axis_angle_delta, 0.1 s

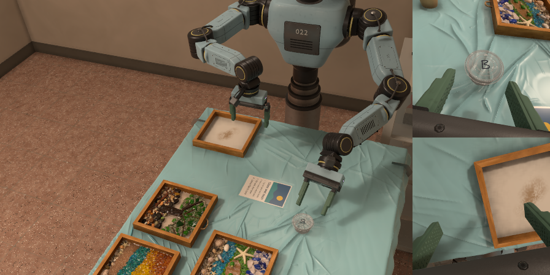R 502 -68 123, 0 0 -100, 0 -100 0, 110. L 751 217 54, 82 -14 -55, -17 -98 -1, 68. Camera 1664 377 1124, -67 -36 -65, -41 91 -8

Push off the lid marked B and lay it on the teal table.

right position: 0.0 0.0 -0.1
left position: 0.9 -0.4 -1.6; rotation: -0.16 -0.99 0.00 6.0
